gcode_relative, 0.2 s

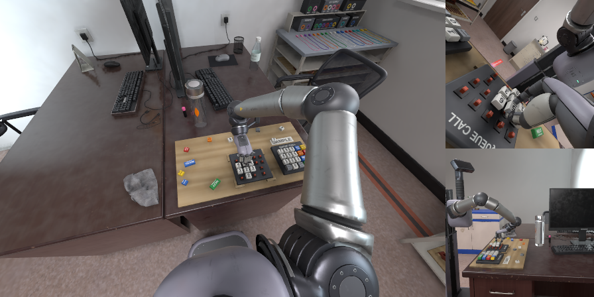R 385 -170 61, -23 0 -97, -97 2 23, 9, tips 13 22 104, 13 50 106, 5 37 55, -8 35 49. Base. Camera 121 -18 572, 56 -13 -82, -22 -97 0

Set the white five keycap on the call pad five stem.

G91 G1 X-0.4 Y-0.2 Z-4.4 A-0.1 B0.3 C0.1 S0.0
